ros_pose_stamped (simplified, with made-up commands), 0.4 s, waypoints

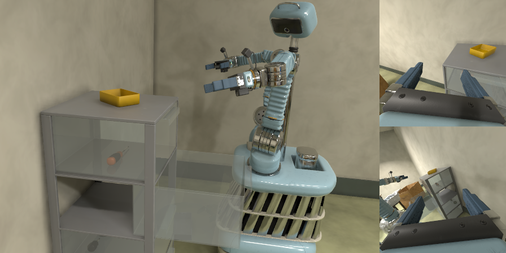R 364 -308 944, 50 86 -7, 84 -50 -19, 94. L 290 612 986, 90 40 -19, 34 -90 -26, 94. Camera 198 1678 1175, 14 -95 -29, -99 -16 4
right_pose: {position: {x: 0.3640, y: -0.3083, z: 0.9443}, orientation: {x: -0.665, y: -0.304, z: -0.557, w: 0.395}}
right_gripper: {position: 0.0940}
left_pose: {position: {x: 0.2900, y: 0.6118, z: 0.9856}, orientation: {x: -0.769, y: -0.056, z: -0.600, w: 0.214}}
left_gripper: {position: 0.0940}

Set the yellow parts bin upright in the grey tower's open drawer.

right_pose: {position: {x: 0.3644, y: -0.3079, z: 0.9442}, orientation: {x: -0.665, y: -0.305, z: -0.556, w: 0.395}}
left_pose: {position: {x: 0.4277, y: 0.6332, z: 1.0282}, orientation: {x: -0.731, y: -0.053, z: -0.604, w: 0.312}}
